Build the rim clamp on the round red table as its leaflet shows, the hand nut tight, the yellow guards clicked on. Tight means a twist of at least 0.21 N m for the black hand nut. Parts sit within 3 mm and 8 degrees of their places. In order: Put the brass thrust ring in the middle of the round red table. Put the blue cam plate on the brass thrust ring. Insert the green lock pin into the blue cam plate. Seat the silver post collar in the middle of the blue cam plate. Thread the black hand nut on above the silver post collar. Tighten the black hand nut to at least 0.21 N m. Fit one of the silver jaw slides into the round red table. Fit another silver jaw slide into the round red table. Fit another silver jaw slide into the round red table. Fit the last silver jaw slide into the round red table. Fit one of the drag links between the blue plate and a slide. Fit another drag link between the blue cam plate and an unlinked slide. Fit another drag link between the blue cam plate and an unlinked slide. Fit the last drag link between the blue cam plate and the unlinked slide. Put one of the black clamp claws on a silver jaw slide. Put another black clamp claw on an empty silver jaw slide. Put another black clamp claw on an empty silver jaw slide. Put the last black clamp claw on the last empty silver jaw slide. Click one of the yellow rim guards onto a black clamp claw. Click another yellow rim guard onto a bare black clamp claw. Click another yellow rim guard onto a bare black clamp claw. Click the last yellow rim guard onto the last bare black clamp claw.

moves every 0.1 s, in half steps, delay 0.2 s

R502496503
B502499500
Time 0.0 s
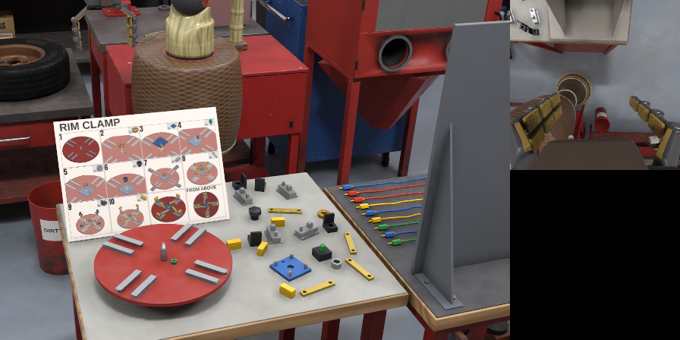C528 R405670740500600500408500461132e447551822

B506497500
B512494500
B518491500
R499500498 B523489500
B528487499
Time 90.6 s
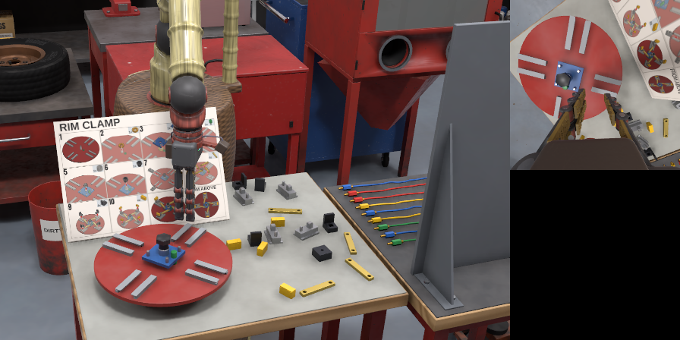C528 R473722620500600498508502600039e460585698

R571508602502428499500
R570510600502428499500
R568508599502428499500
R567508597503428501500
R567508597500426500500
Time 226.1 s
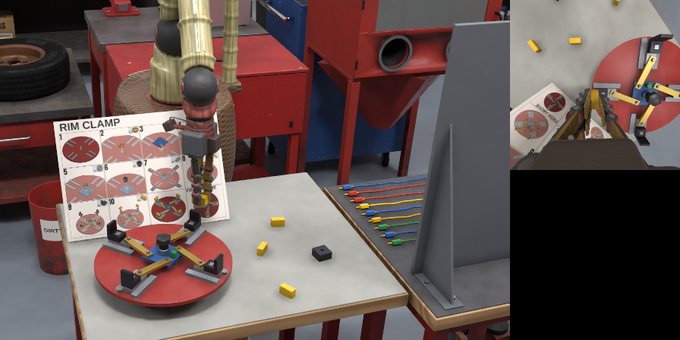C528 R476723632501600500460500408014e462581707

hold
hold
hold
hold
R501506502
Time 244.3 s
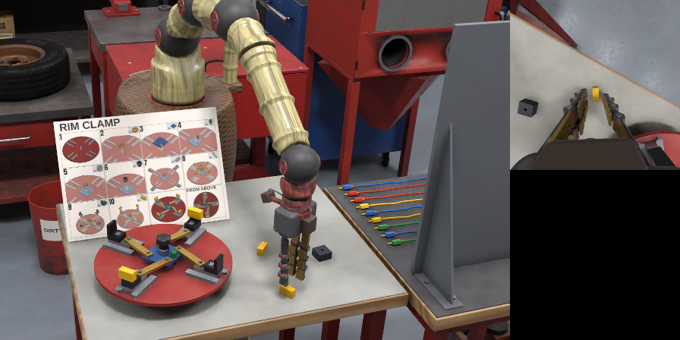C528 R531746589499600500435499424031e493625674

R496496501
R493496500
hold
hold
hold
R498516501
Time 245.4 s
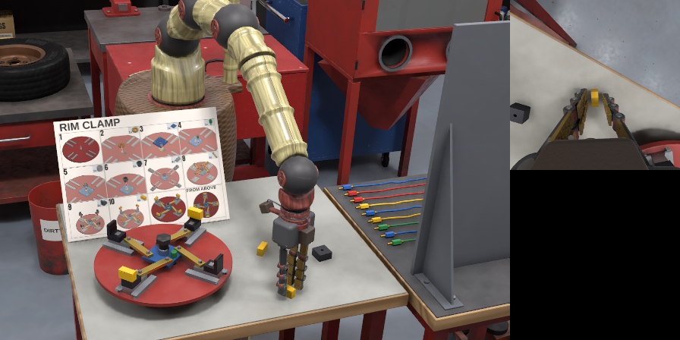C528 R530754588499600500435499424031e493630672

hold
R498494501500500500476
hold
hold
R497498502
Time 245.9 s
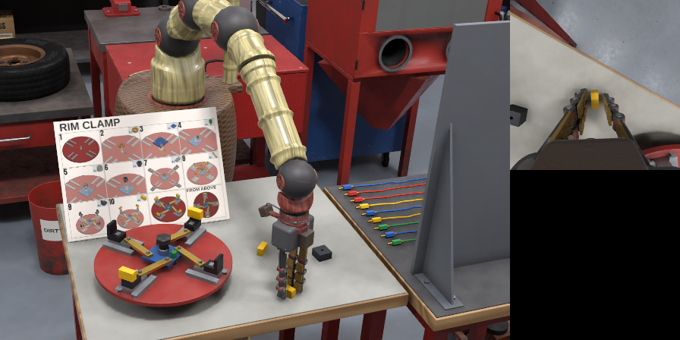C528 R530755589500600500435500424031e493631672

hold
hold
hold
hold
hold
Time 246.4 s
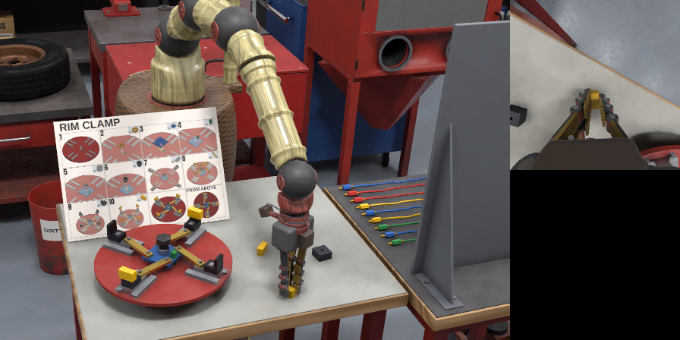C528 R530755589500600500435500424014e493631672

hold
hold
hold
R491476501500510500500
R483456499500522500500
R464440497499538498500
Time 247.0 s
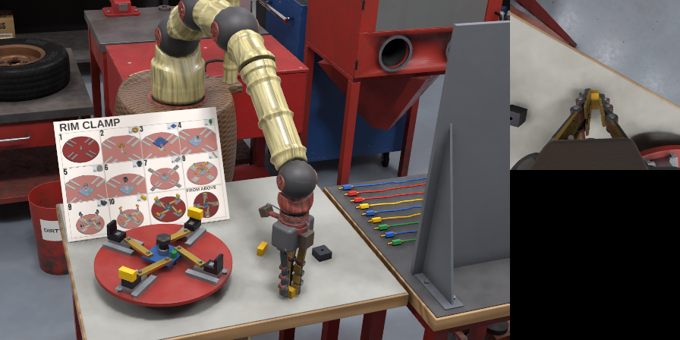C528 R530755589500600500435500424014e493631672

R445436496502552499500
R435434493502560499500
R434440491501564502500
R434446491501564502500
R435446493501564502500
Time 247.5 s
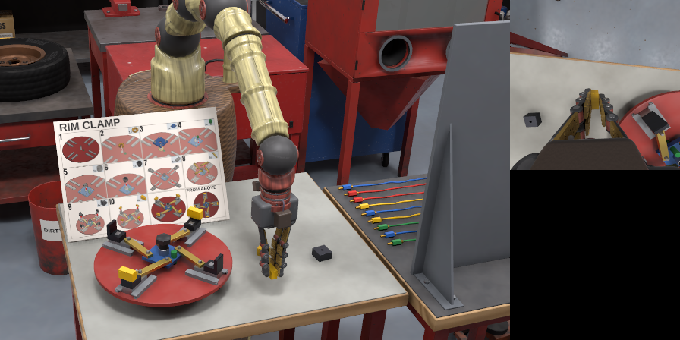C528 R518740587501600499408500460014e486619674

R432444492500564500500
R429448495500564500500
R428454493502560499500
R432464492501552502500
R449490496501538502500
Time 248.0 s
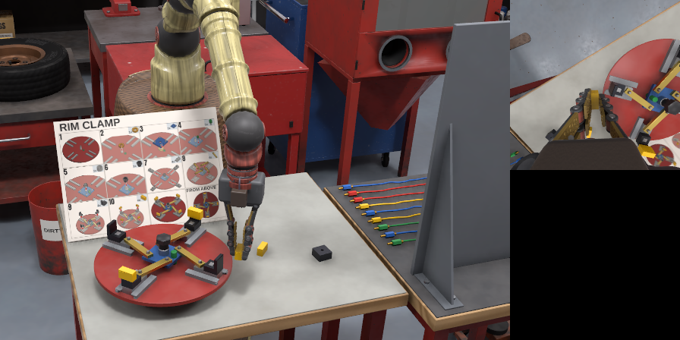C528 R499726585500600499402501520014e476609677

R470510498501522502500
R488512501500510500500
R498500501
R501494504498500501500
hold
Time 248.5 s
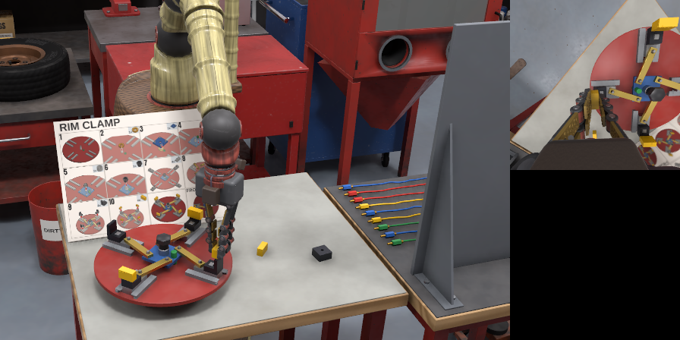C528 R490726583500600500410500544014e470608676

hold
hold
hold
hold
R502496503
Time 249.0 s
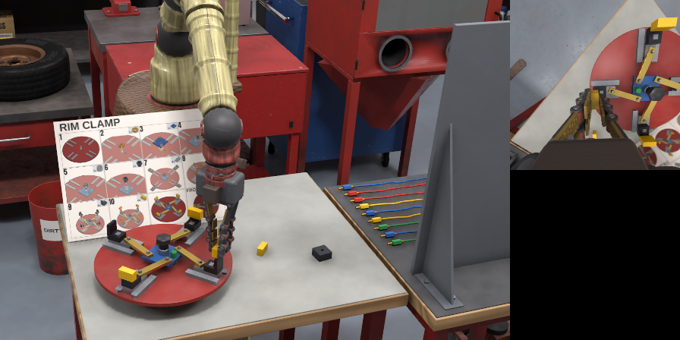C528 R490725584500600500410500544014e471608676

hold
hold
hold
R498504501500502500500
R497512502500504500500
R497518502
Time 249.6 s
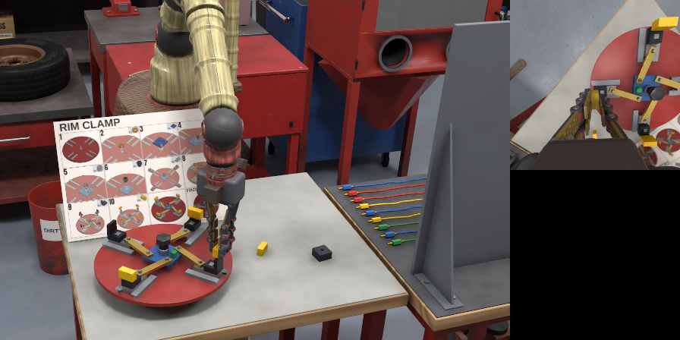C528 R490725584500600500410500544014e471608676

R499518503
R499518503
R499516503
R499516503
R499516503
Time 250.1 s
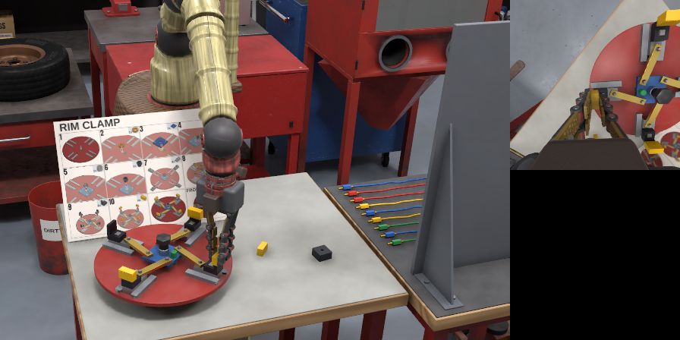C528 R490731583500600500411500545014e471611675

R499518503
R499522503
hold
R499518503
R499506503
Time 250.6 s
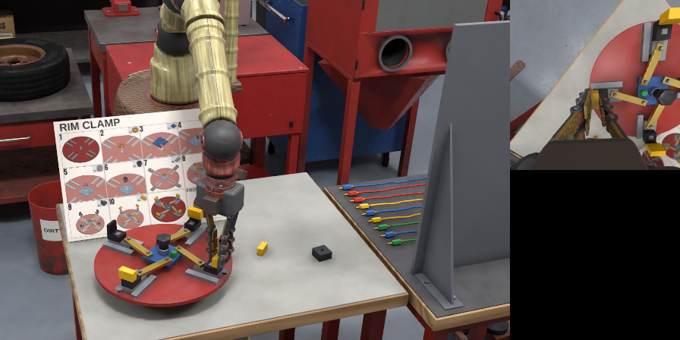C528 R490732583500600500411500546014e471612674

R499494503
R499490503
hold
hold
R498492504
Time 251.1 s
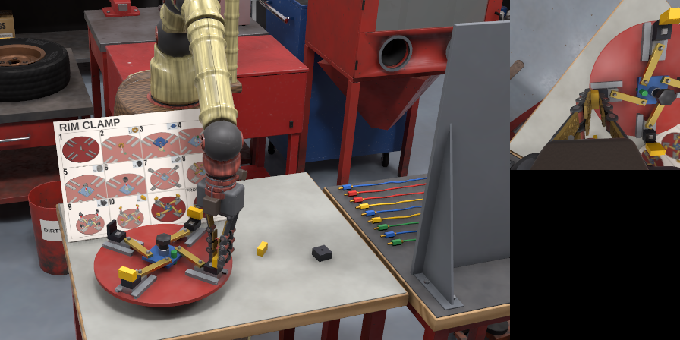C528 R490732583500600500411499546014e471612674

R498496504500500500510
hold
hold
hold
R499496503
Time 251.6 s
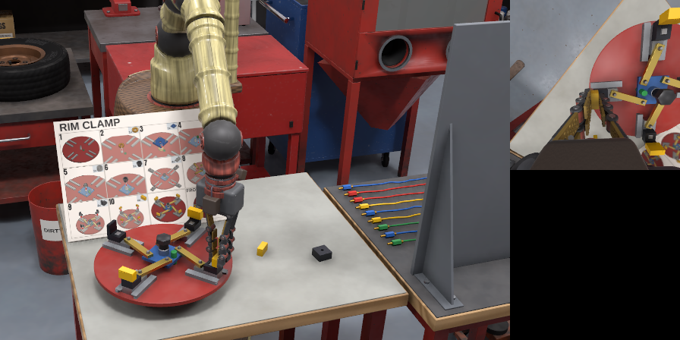C528 R490732583500600500411500545016e471611675

hold
hold
hold
R499476503
R502456506500500500507
R510452522
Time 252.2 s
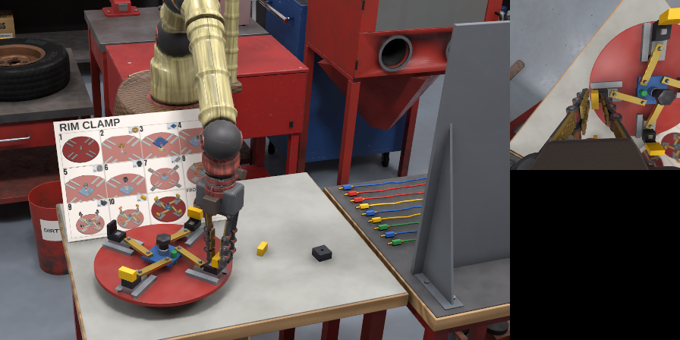C528 R490731584500600500411500546024e471611675

R522468543500498500500
R536492568
R546516587500496500500
R553534597
R553540597500496500500
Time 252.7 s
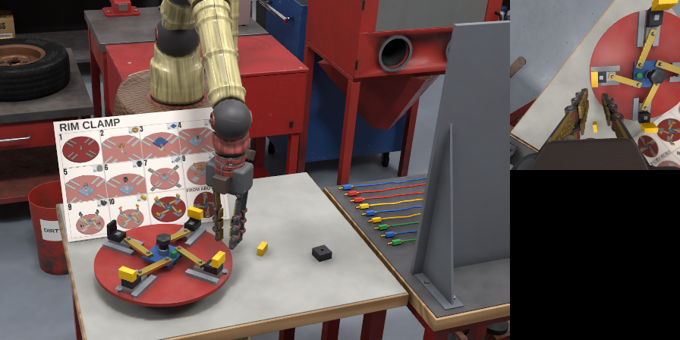C528 R496725595500600500410500544031e473602682

R550546596503496501500
R549546595502496499500
R545548588502496499500
R538546578502496499500
R525540555
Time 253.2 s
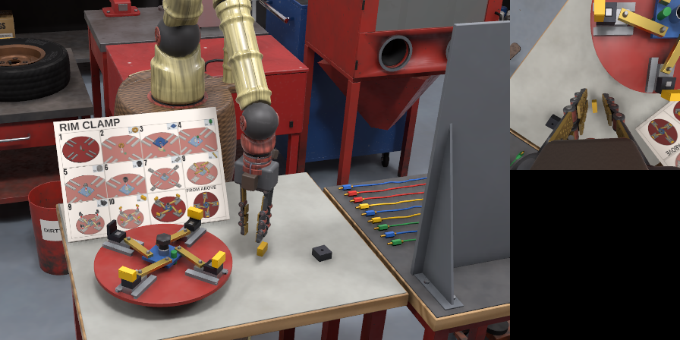C528 R511737620499600499409500541031e481597692

R512532533
R503516512
hold
hold
hold
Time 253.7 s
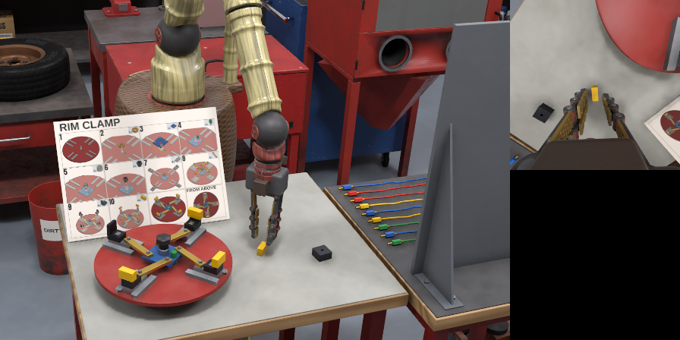C528 R516746630499600500408499540031e486599694

hold
hold
hold
R496498501
hold
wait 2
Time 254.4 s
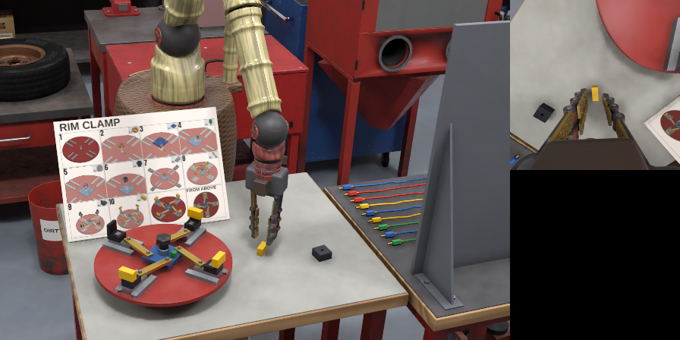C528 R516746630500600500408500540031e486599694

R497514502498496501500
R496534501497496499500
R497540502
R497532499
R498518501
